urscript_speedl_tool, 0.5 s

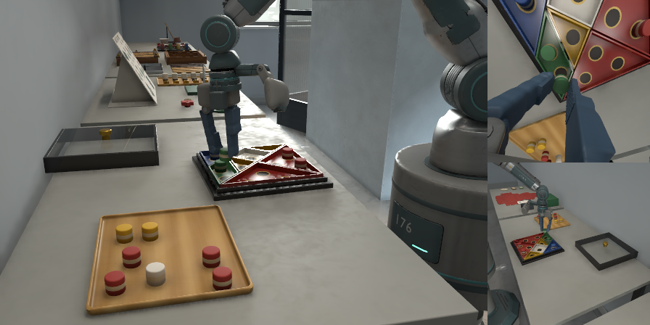R -29 308 957, 8 100 -5, 89 -9 -44, 26. Base. Camera 394, 0 33 94, 100 0 0

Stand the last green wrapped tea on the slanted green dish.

speedl(in_tool([0.002, -0.003, 0.021, 0.00, 0.00, 0.00]), a=5)
rq_move(198)
set_base([0.000, 0.000, 0.000])
